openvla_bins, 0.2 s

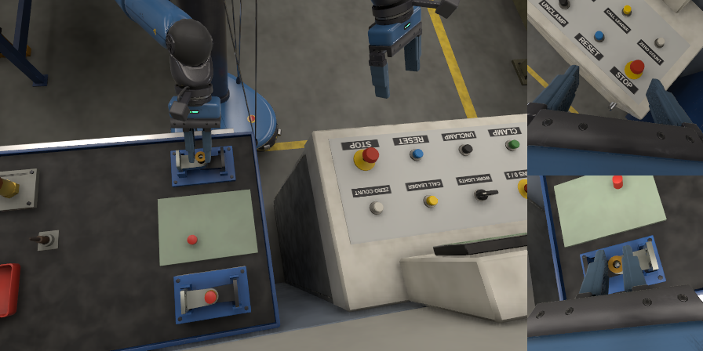R -138 -44 616, -5 84 55, -99 2 -11, 23. L 282 -205 598, 36 68 64, -73 63 -26, 94. Base. Camera 676, 10 -28 -95

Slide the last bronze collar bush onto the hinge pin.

127 129 132 128 128 128 0 128 128 128 128 128 128 255 128 128 128
